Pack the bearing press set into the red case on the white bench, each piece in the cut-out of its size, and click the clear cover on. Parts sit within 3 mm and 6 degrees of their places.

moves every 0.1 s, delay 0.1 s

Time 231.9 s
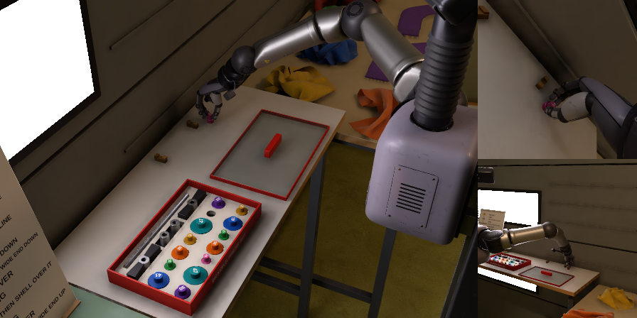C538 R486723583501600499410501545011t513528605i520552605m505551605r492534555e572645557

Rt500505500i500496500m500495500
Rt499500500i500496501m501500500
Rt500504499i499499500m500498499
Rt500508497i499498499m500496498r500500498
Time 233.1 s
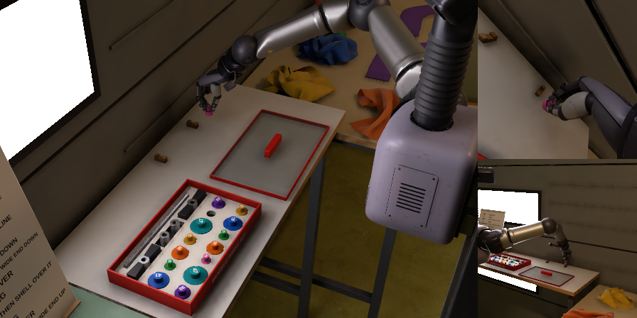C538 R486712575500600499410500545005t513531605i520550606m505548606r492534551e575639557

R503493430t500507498
R503498429
R503499428500500500500r500501499
R503499428e484489487
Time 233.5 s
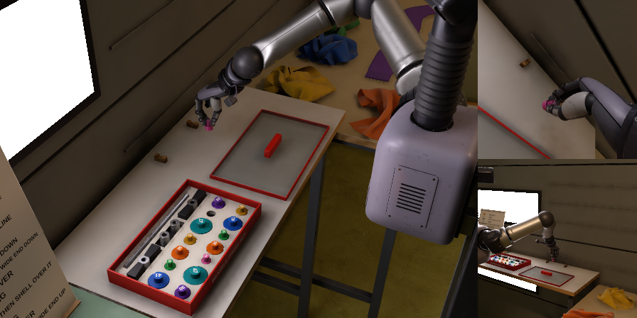C538 R487710552500600500410500545005t513531605i520550606m505548606r492535549e574630553

R504499428
R504500428
R504500429
R503500429
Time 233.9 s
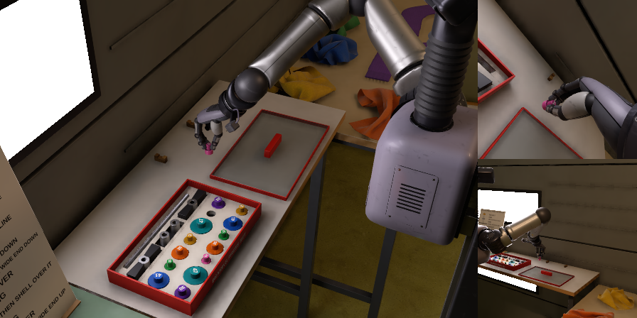C538 R488710528500600500411500545005t513531605i520550606m505548606r492536548e568626548

R503500428e468494473
R503501429e466497470
R503505432
R503511439
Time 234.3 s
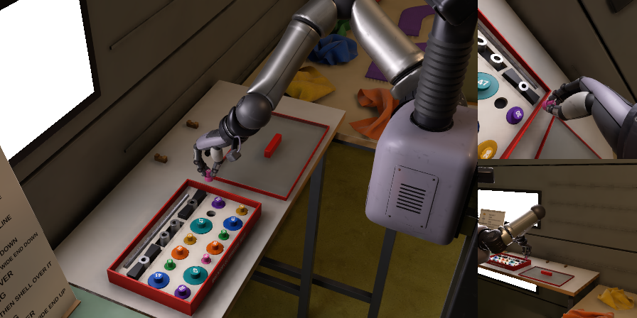C538 R489710504500600500411500545005t513531605i520550606m505548606r492536548e557624539

R503517454
R502519471
R501514486
hold
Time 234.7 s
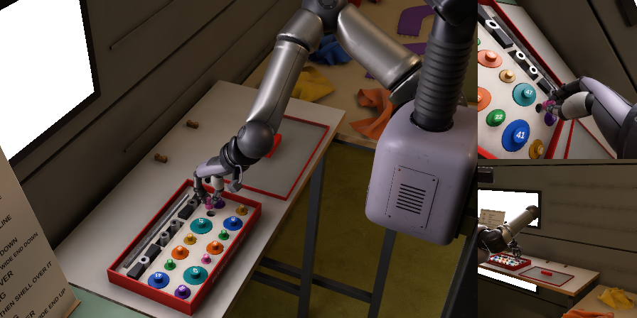C538 R490716489501600500411500545005t513531605i520550606m505548606r492536548e547626529

hold
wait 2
R501500499
R501501500
R502502500
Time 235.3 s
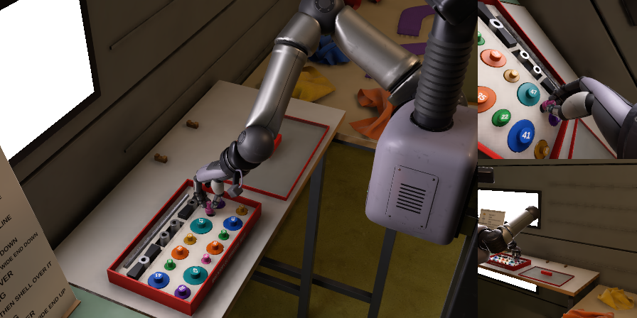C538 R490717489500600500410500545005t513531605i520550606m505548606r492536548e545627528

R502503500
R502504500
R501505500
R501506499
